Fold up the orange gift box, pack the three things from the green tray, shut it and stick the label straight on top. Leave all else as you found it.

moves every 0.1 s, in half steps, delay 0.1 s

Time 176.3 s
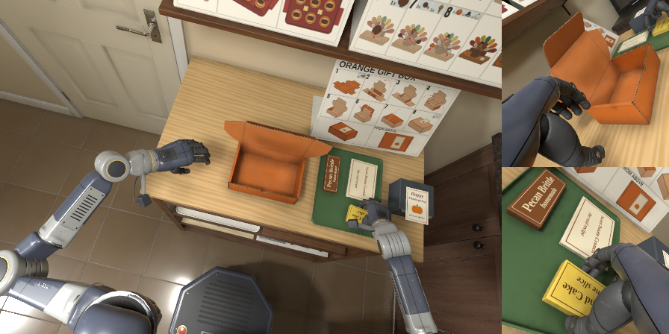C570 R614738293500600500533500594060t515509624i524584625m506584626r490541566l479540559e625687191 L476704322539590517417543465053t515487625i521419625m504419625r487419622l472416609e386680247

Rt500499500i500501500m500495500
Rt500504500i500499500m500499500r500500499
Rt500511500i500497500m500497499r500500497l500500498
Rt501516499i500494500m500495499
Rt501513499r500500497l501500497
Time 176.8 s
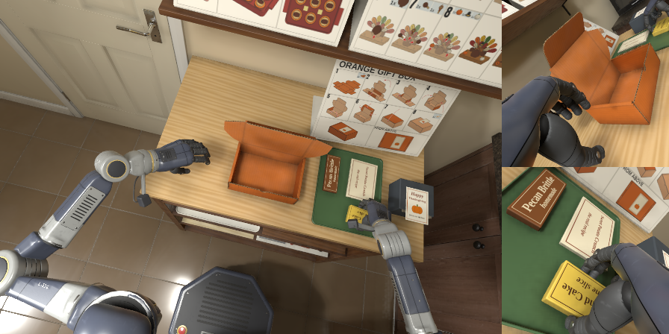C570 R614738293500600500533500594057t515510625i524582626m506582626r490541565l479540559e625687191 L476704322539590517417543465053t515487625i521419625m504419625r487419622l472416609e386680247

Rt501513498i499492499m500492498r500500497
Rl501500498
Rr500500497l500500498
hold
Rt501514499i500494500m500494499r500501497l500500498
R500488498e506488503
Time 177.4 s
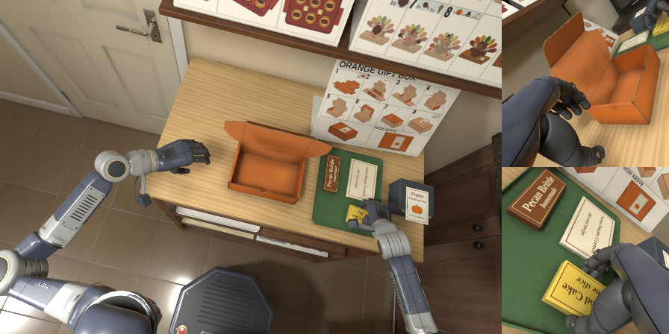C570 R614738293500600500533500594055t515511624i523581625m507581625r490540560l479540554e625687191 L476704322539590517417543465053t515487625i521419625m504419625r487419622l472416609e386680247

R500468498r500501498l500501498e509480505
R490454503e511478511
R473448509e512478520
R450450516500498500500i499493499r500501499l500501499e509482538
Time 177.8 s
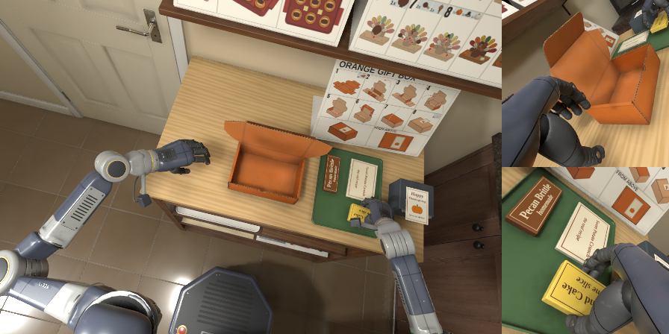C570 R613732294500600500533500594055t515511624i524581626m507581625r490541557l478541552e626684192 L476704322539591517417543465053t515487625i521419625m504419625r487419622l472416609e386680247

R428454523500496500500e507484557
R414458527500496500500e505484571 L498500498
R412460529500496500500r499501499e500482581
R411462531500494500500e495482584
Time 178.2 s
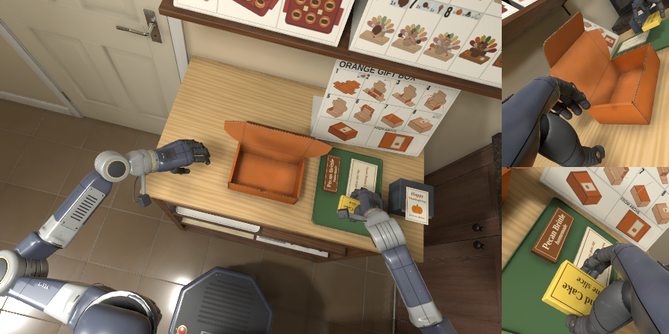C570 R598722298500600500531500595055t515511624i524581625m507581625r490542556l478542551e628680204 L476705322539591517417543465053t515487625i521419625m504419625r487419622l472416609e386680246

R409468531500494500500e486484591
R407480532500496500500e478488594
R407488536500496500500e467490597
R406496538500496500500e460494594
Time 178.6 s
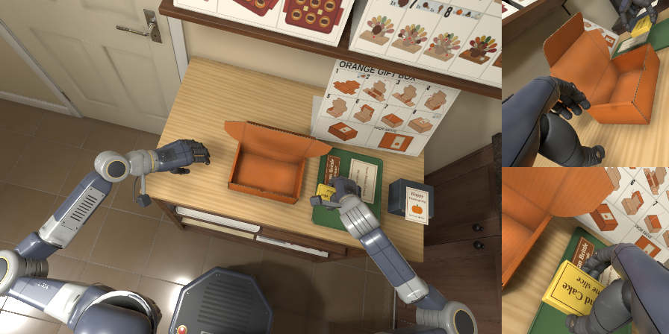C570 R578715306500600500528500596055t515511624i524581625m507581625r490543556l478542551e625677223 L476704322539591517417543465053t515487625i521419625m504419625r487419622l472416609e386680246

R408500539500496500500e452494591
R409502537500496500500e447496584
R409500537502496500500e442500577
R408500539502496500500e436496574
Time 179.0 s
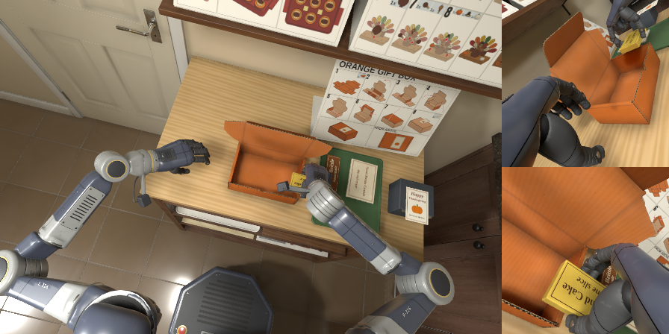C570 R557715315500600500525500597055t515511624i524581625m507581625r490543556l478542551e615675243 L476705322539591517417543465053t515487625i521419625m504419625r487419622l472416609e386680246

R406502538500496502500e430494570
R415500533500496502500e434492558
R430500527
R453500518502498500500
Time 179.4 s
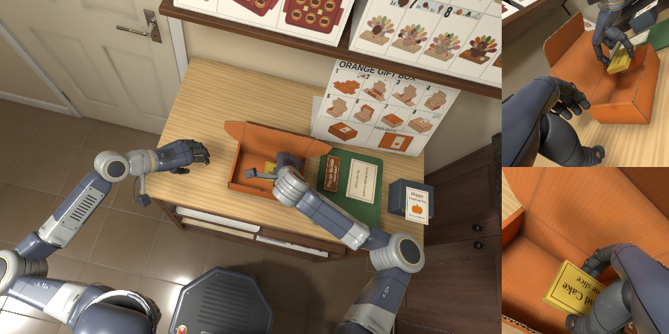C570 R537716324500600499522501598055t515511624i524581625m507581625r490543556l478542551e600674258 L476705322539590517417543465053t515487625i521419625m504419625r487419622l472416609e386680246

R481500506
hold
hold
hold
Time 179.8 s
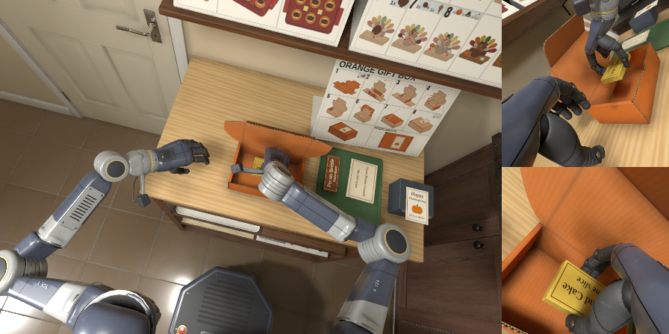C570 R530716326500600500521500598055t515511624i524581625m507581625r490543556l478542551e594674262 L476705322539590517417543465053t515487625i521419625m504419625r487419622l472416609e386680246

hold
R502498498
hold
hold
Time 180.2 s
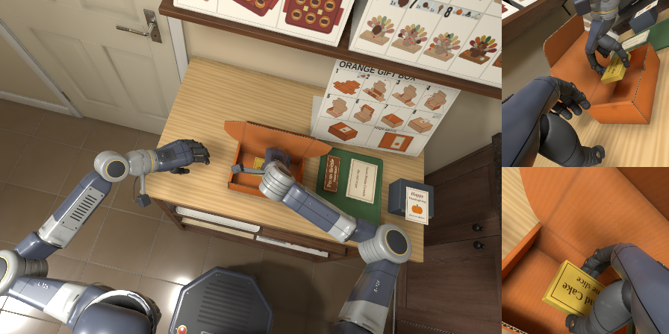C570 R531716326500600500521500598055t515511624i524581625m507581625r490543556l478542551e594674262 L476705322539590517417543465053t515487625i521419625m504419625r487419622l472416609e386680246

R505520505
R507542511502500498500
R505558507e497522496
R502566502
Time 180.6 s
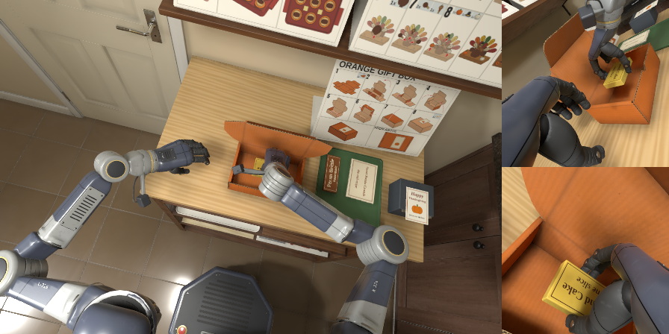C570 R531723328501600501521499598055t515511624i524581625m507581625r490543556l478542551e594676261 L476705322539590517417543465053t515487625i521419625m504419625r487419622l472416609e386680246

R502562498
R501550496
R501536496
R501524496
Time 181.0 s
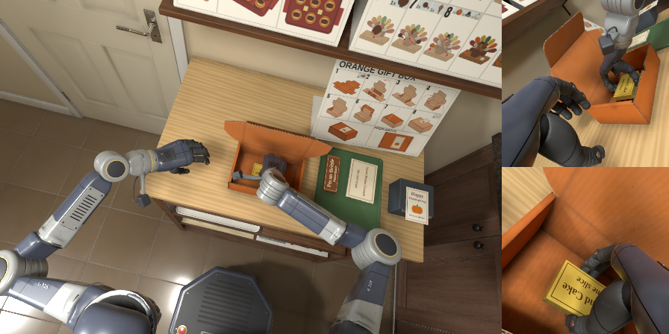C570 R531735328501600501521499598055t515511624i524581625m507581625r490543556l478542551e593682260 L476705322539590517417543465053t515487625i521419625m504419625r487419622l472416609e386680246

hold
R502500498
R502498498
hold
Rt501510500i500495500m499495500
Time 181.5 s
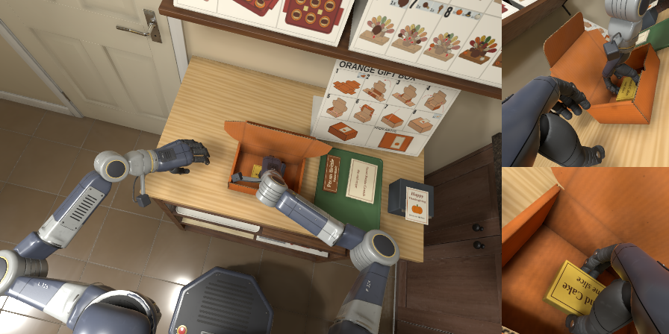C570 R531738328501600501521499598055t515511624i524581625m507581625r490543556l478542551e593684259 L476705322539590517417543465053t515487625i521419625m504419625r487419622l472416609e386680246

Rt500503500i500498500m500498500
Rt500499500i500501500m500501500
Rt500498500i500502500m500502500
Rt500497500i500503500m500503500
Rt500496500i500504500m500504500
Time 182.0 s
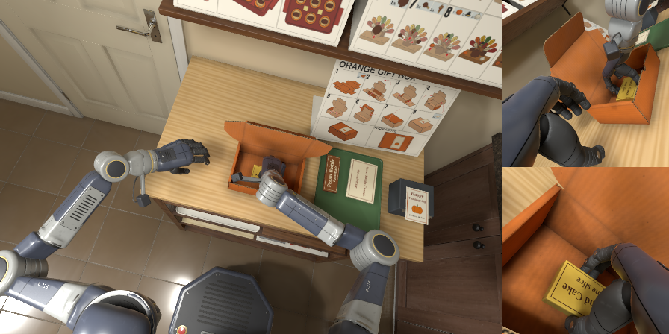C570 R531738328501600501521499598059t515509624i524583625m507583626r490543556l478542551e593684259 L476705322539590517417543465053t515487625i521419625m504419625r487419622l472416609e386680246

Rt500496500i500506500m500506500r500498504l501498502
Ri500504500r500499504l501497503
Rt500499500r500500505l500499505
Rr500499505l500500504
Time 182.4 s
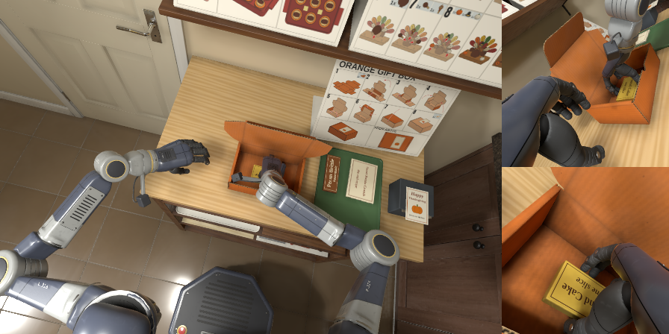C570 R531738328501600501521499598069t515505624i524588625m507589626r490541559l479540553e593684259 L476705322539590517417543465053t515487625i521419625m504419625r487419622l472416609e386680246

Rr500499505
Rr500499503l501500502
Rr500500502
Rl500500502
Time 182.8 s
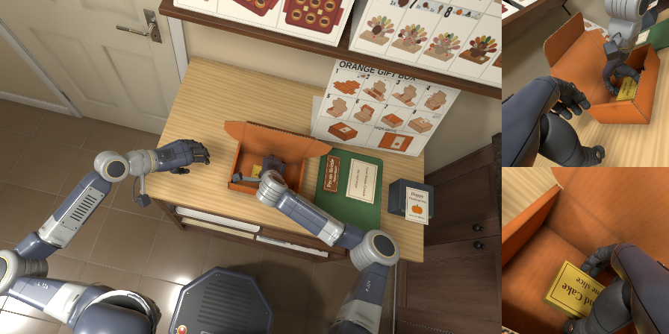C570 R531738328501600501521499598070t515504624i524589625m507589626r490540565l479539558e593684259 L476705322539590517417543465053t515487625i521419625m504419625r487419622l472416609e386680246

hold
R500494498t500504500i500496500m500496500
R500468498t500505500i500495500m500495500l501500501e503480506
R501436496t500505500m500495500e507466509
R502412488t500508500i500496500m500496499l501500500e509460509
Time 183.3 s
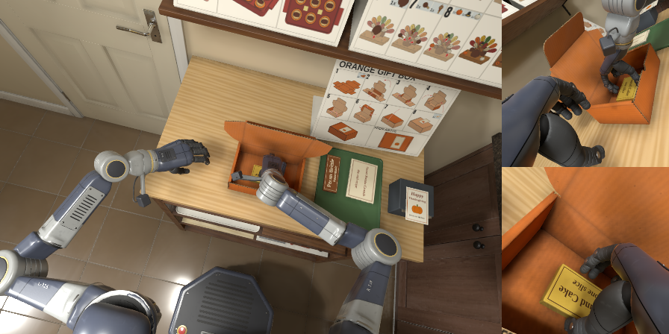C570 R531733328501600501521499598062t515508624i524585625m506585626r490540566l479539560e593682260 L476705322539590517417543465053t515487625i521419625m504419625r487419622l472416609e386680246

R505406480500498500500t500501500i500499500m500499500e513458506
R530430474500486500500e543470481
R560464472500472500500e569488452
R578486474500464498500t500499500e579498434
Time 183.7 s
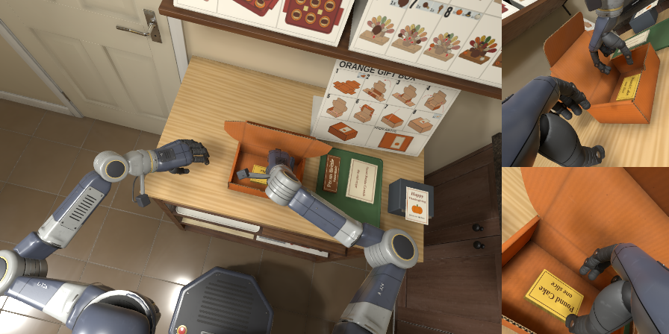C570 R535716324501600502514498599058t515511624i524583625m506584625r490540566l479539559e598674259 L475705322539590517417543465053t515487625i521419625m504419625r487419622l472416609e386680246

R582494476500462498500
R581498478500462500500
R579498478500462500500
R579498478502462498500e548500424
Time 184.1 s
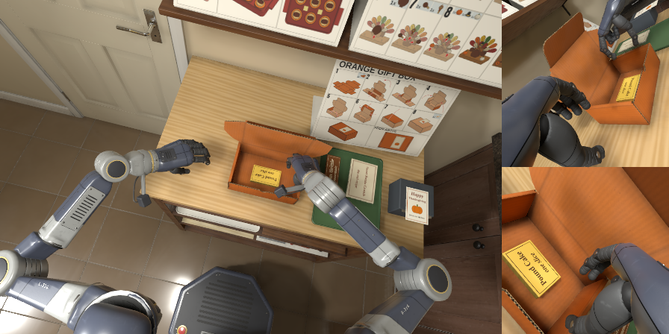C570 R554715320501600502485498599058t515510624i524583625m506584626r490540566l479539559e615675243 L476704322539590517417543465053t515487625i521419625m504419625r487419622l472416609e386680246

R581498478502462498500e540496428
R581498478500464498500
R579498480500464498500
R570502487500462498500
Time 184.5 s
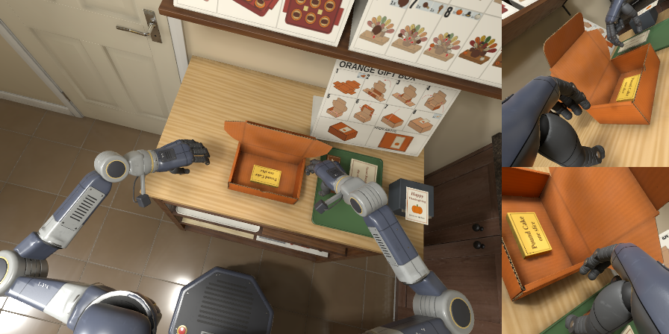C570 R571715315502600504458498591058t515510624i524583625m506584626r490540566l479539559e624675227 L476704322539590517417543465053t515487625i521419625m504419625r487419622l472416609e386680246

R559506498502460498500
R548512506500462498500
R539516513500462498500
R529520522502462498500e487500535
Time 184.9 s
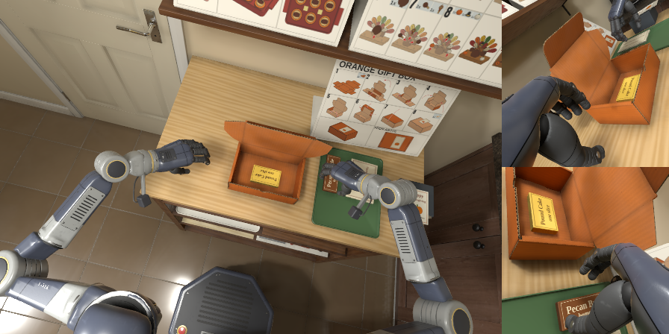C570 R584717316501600505433498575058t515510624i524583625m506584626r490540566l479539559e625678222 L476704322539590517417543465053t515487625i521419625m504419625r487419622l472416609e386680246

R525522527502462496500e482500544
R520522531502462496500e477500553
R518524533500462498500
R518524533501462496500
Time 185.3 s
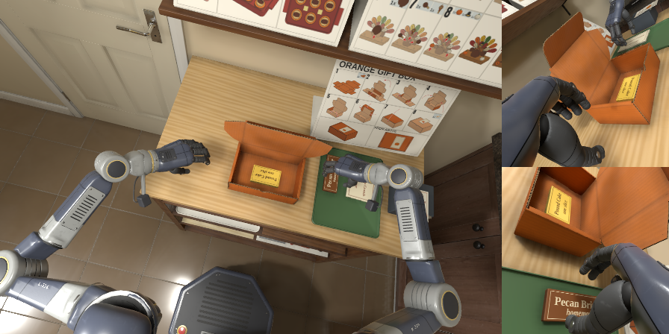C570 R589722323501600506415498552058t515510624i524583625m506584626r490540566l479539559e621679231 L476705322539590517417543465053t515487625i521419625m504419625r487419622l472416609e386680246

R518524533502462496500
R518522533502464498500
R515520528502468498500
R508512515500482498500
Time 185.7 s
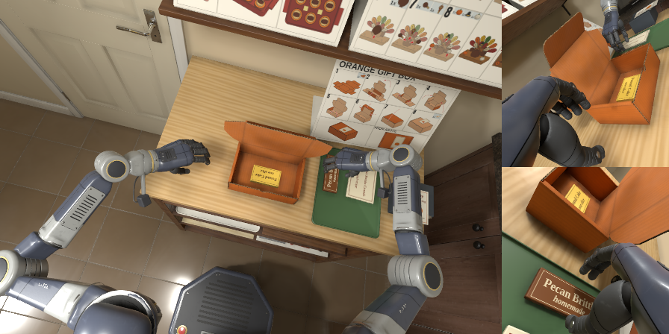C570 R593728330500600507403498526058t515510624i524583625m506584626r490540566l479539559e612677246 L476705322539591517417543465053t515487625i521419625m504419625r487419622l472416609e386680246

R502502502500494498500
hold
hold
hold
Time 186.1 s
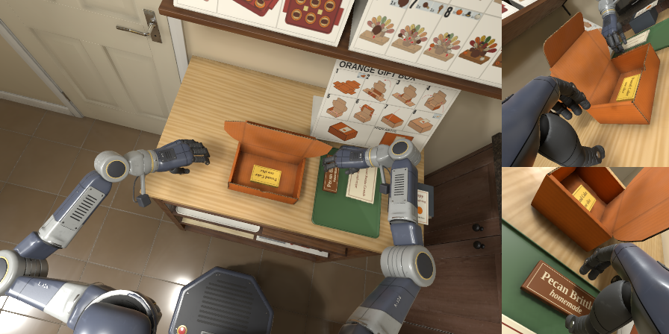C570 R593728332501600507402499520058t515510624i524583625m506584626r490540566l479539559e608675251 L476704322539590517417543465053t515487625i521419625m504419625r487419622l472416609e386680246

R500500498
R500510498
R498524498
R499530496
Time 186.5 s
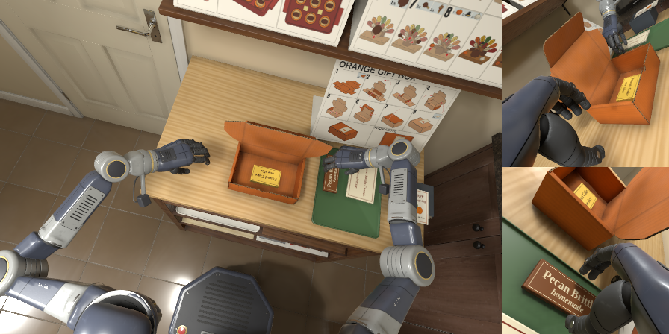C570 R594730332501600507402499520058t515510624i524583625m506584626r490540566l479539559e607675251 L476705322539590517417543465053t515487625i521419625m504419625r487419622l472416609e386680246

R499526496
R500524498
R502522496
R504516497
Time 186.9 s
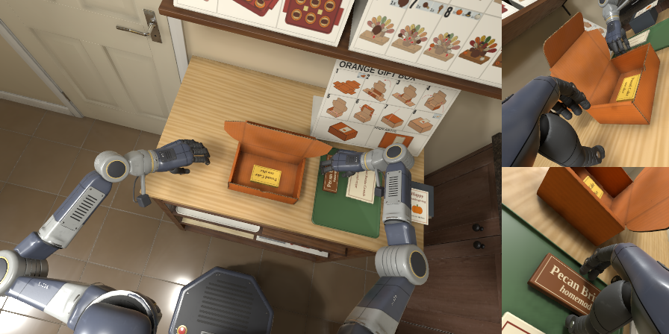C570 R594737332501600507402499520058t515510624i524583625m506584626r490540566l479539559e606678252 L476704322539590517417543465053t515487625i521419625m504419625r487419622l472416609e386680246

hold
hold
hold
Rt500504500i500496500m500496500
Rt500505500i500495500m500495500
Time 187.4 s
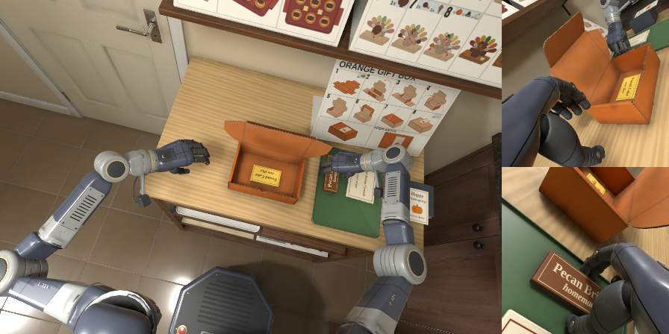C570 R594738332501600507402499520058t515510624i524583625m506583626r490540566l479539559e605679252 L476705322539590517417543465053t515487625i521419625m504419625r487419622l472416609e386680246

Rm500495500
Rt500505500i500495500m500494500
Ri500495500m500494500
Rt500504500i500495500m500499500
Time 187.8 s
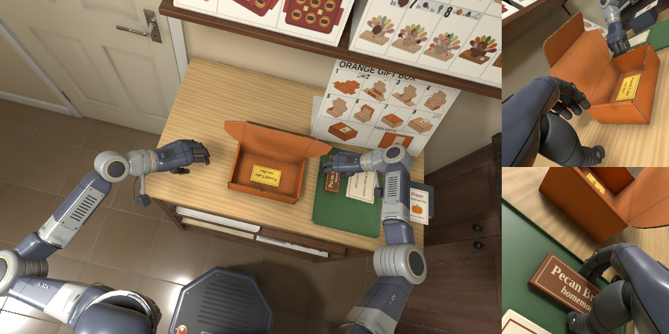C570 R594738332501600507402499520049t515514625i524579625m506577626r490540566l479539559e605679252 L476705322539590517417543465053t515487625i521419625m504419625r487419622l472416609e386680246

Rt500499500i500495500
Rt500501500i500499500m500498499
Rt500506499i499497499m500495498r500500499l500500499
Rt501512498i499495499m500493498r500500497l500500497
Rt501515498i499494499m500493498
Rr500500497l501500497
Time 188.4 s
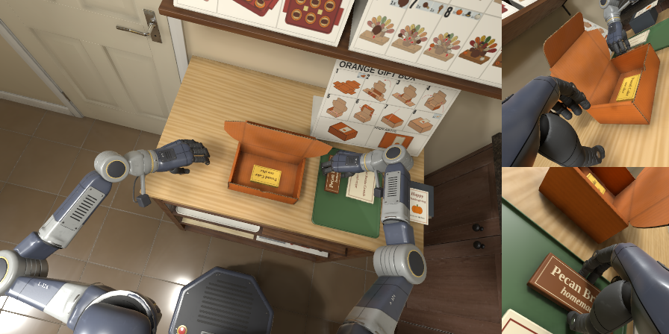C570 R594738332501600507402499520046t515515624i524576625m507576625r490540564l479539557e605679252 L476705322539590517417543465053t515487625i521419625m504419625r487419622l472416609e386680246

Rr500500497
Ri500494500m499493499l501501498
Rr500500497l500500498
R501498496
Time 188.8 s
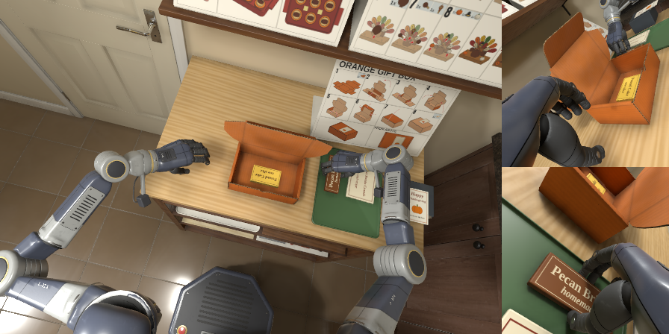C570 R594738332501600507402499520045t515515624i524576625m506576625r490540561l479540555e605679252 L476704322539590517417543465053t515487625i521419625m504419625r487419622l472416609e386680246

R499480496r500501497l500500498
R499460496500502500500e513480492
R496450487500512500500
R491450477500522500500t500513498i499494499r500501499l500501499
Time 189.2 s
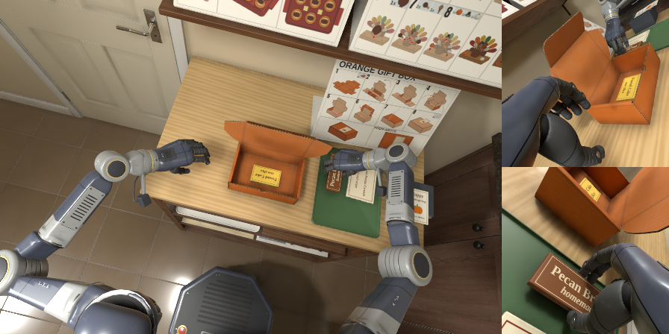C570 R594732332501600507403499522045t515515624i524576626m506576625r490541558l479540552e607677251 L476705322539590516417543465053t515487625i521419625m504419625r487419622l472416609e386680246

R486458468500528500500
R484468466500532500500
R482474465500536500500m500493498r500501499l500501499
R480474465500536500500e532500444
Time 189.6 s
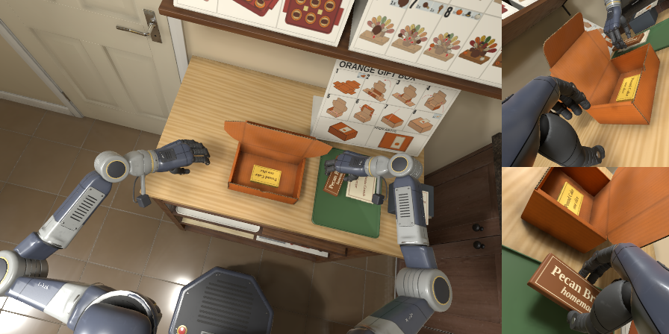C570 R591724325503600507410500544045t515515624i523576626m506576625r490542557l478541552e617678239 L476704322539590517417543465053t515487625i521419625m504419625r487419622l472416609e386680246

R480474465500534502500e527494449
R480474465500534502500
R476476469500536500500
R471478474500536500500
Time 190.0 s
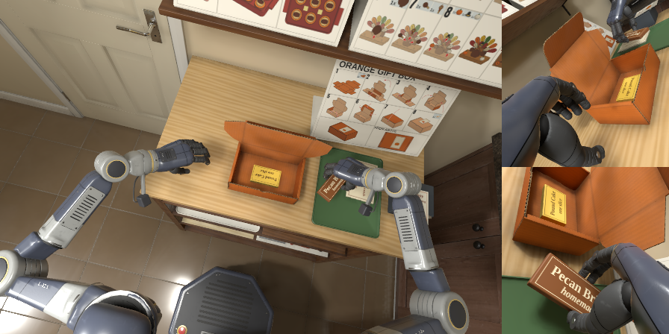C570 R587719318505600506425500566045t515515624i523576626m506575625r490542556l478542551e623678226 L476704322539590517417543465053t515487625i521419625m504419625r487419622l472416609e386680246

R464480483500536500500
R457486488500536500500e506476501
R446490497500534500500
R437494506500534502500
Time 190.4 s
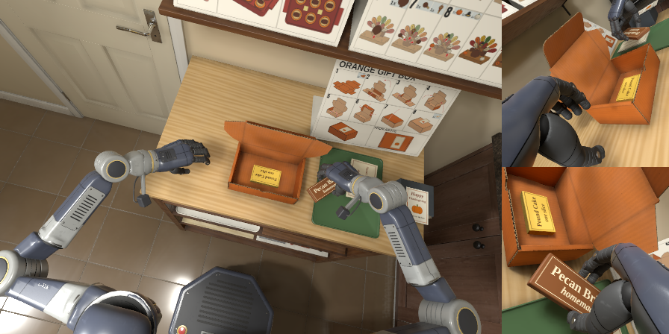C570 R578715315507600504446500584045t515515624i523576626m506575625r490542556l478542551e626674222 L476705322539590517417543465053t515487625i521419625m504419625r487419622l472416609e386680246

R430498513500536502500
R427500519500536500500
R425500518500536500500e464486574
R425500518500536500500e455484579
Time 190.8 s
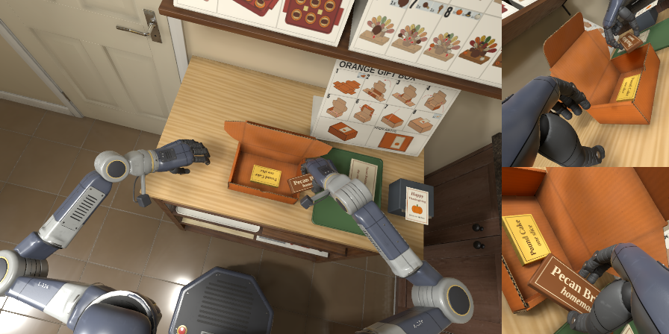C570 R562715318507600502471500596045t515515624i523576626m506575625r490542556l478542551e622671233 L476705322539591517417543465053t515487625i521419625m504419625r487419622l472416609e386680246

R425500518500536500500
R425500517500536500500
R427500517500536500500
R427502517500536500500e420494572
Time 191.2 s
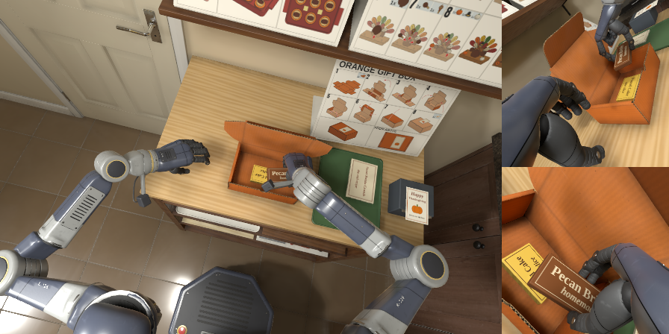C570 R546716322508600500498500600045t515515624i523576626m506575625r490542556l478542551e611669250 L476705322539590517417543465053t515487625i521419625m504419625r487419622l472416609e386680246

R433502516500532500500e421492562
R444500513500526500500e431496548
R469498506502516500500
hold
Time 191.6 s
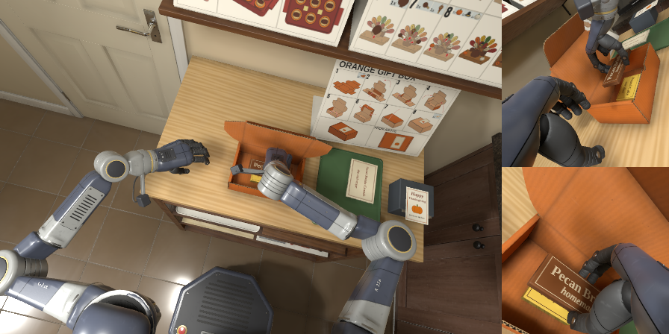C570 R532716326508600498520501598045t515515624i523576626m506575625r490542556l478542551e594669263 L476705322539590517417543465053t515487625i521419625m504419625r487419622l472416609e386680246

hold
hold
R501526504
R502554512502500500500
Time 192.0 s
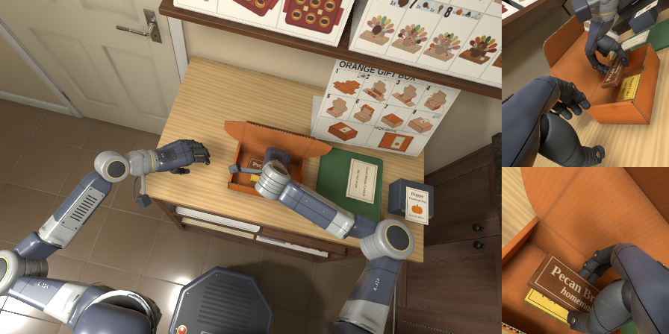C570 R532717326508600499521500598045t515515624i523576626m506575625r490542556l478542551e593668264 L476704322539590517417543465053t515487625i521419625m504419625r487419622l472416609e386680246

R503566508
R502566500e495528495
R502550496
R502530496
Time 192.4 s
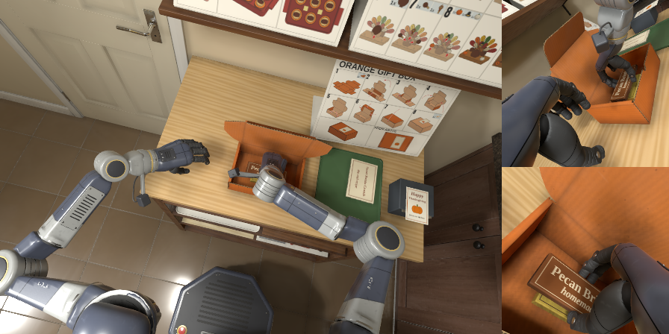C570 R532731328508600499521499598045t515515624i523576626m506575625r490542556l478542551e592675263 L476705322539590517417543465053t515487625i521419625m504419625r487419622l472416609e386680246

hold
R500502498
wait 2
Rt500510499i500496499m500495499
Rt500503500i500499500m500498500
Rt500499500i500501500m500501500
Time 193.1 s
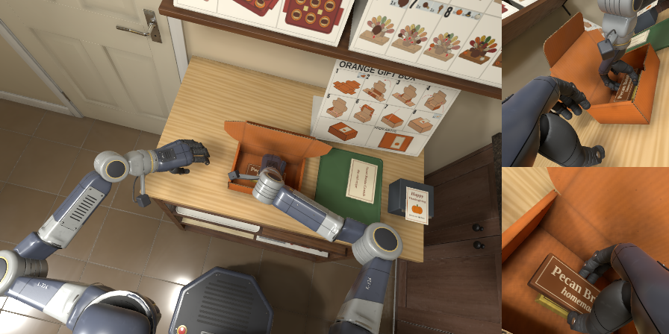C570 R532734328508600499521499598047t514514624i523576625m506576625r490542556l478542551e591677263 L476705322539590517417543465053t515487625i521419625m504419625r487419622l472416609e386680246

Rt500498500i500502500m500502500
Rt500497500i500503500m500503500
Rt500496500i500504500m500505500
Ri500505500m500508500r500500503l501498504
Rt500499500m500505500r500499504l500499503
Rr500500505l500498505
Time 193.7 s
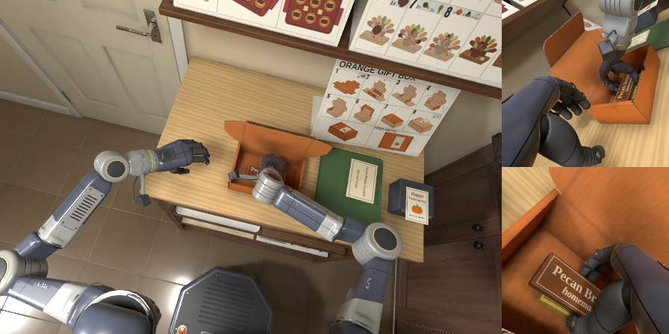C570 R532734328508600499521499598056t514510624i523581625m506581625r490542557l478541552e591677263 L476705322539590517417543465053t515487625i521419625m504419625r487419622l472416609e386680246

Rt501501500r500499505l500500503
Rr499500503l500500503
Rr499500502
Rr500500502l500500502
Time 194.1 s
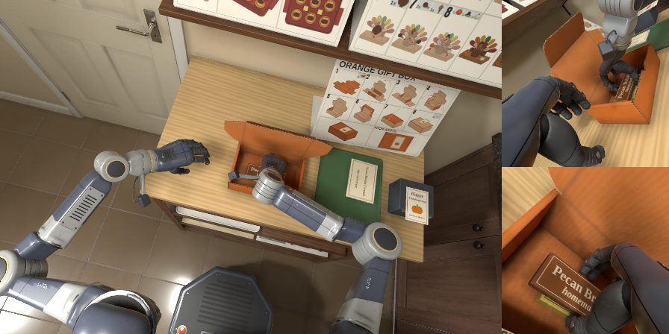C570 R532734328508600499521499598058t515510624i523583625m506584625r490541563l478540557e591677263 L476705322539590517417543465053t515487625i521419625m504419625r487419622l472416609e386680246

Rl501500501
Rl501500501
R502494496t500496500i500504500m500504500r500499501
R502468496t500488500i500513500m500512500l500499501
R502440496t500480499i500520499m500520500r500499501
R504420484500498500500t500482499i500517499m500518500e509460505
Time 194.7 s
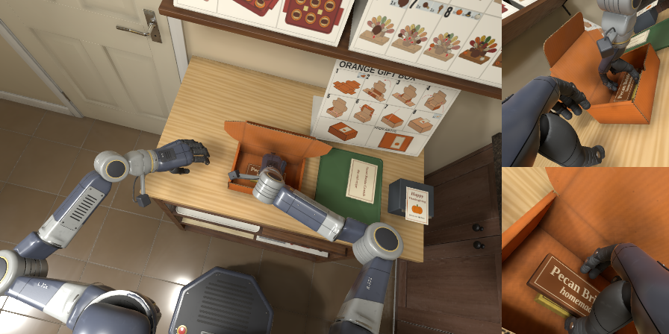C570 R532731328508600499521499598068t515506624i523589626m506589625r490541566l479540559e592676263 L476705322539590517417543465053t515487625i521419625m504419625r487419622l472416609e386680246

R510418473500492498500m500510500e523458497
R538444473500480498500e552472472
R568478475500470500500e575490447
R582496476500466500500e584500430
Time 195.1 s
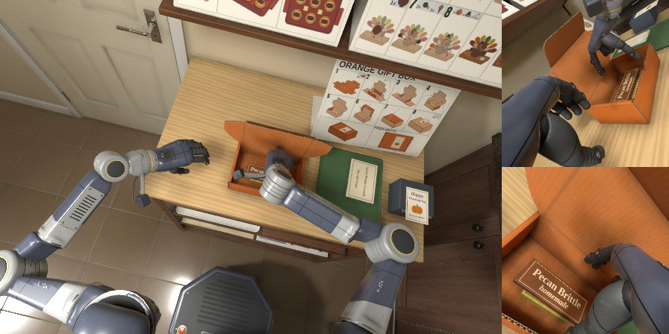C570 R536716324509600500514498599096t515488623i524606624m506606626r490540566l478539560e598668261 L475705322539590517417543465053t515487625i521419625m504419625r487419622l472416609e386680246

R581498478500464498500
R578498478500464498500
R578498478502464498500
R578496478502464498500e553500416
